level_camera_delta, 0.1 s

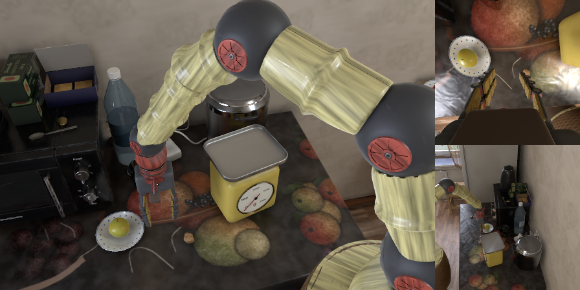R -164 860 650, -1 100 0, 98 1 19, 60. Camera 976, -1 68 73, 100 1 0

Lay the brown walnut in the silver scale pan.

R549517494500502499501
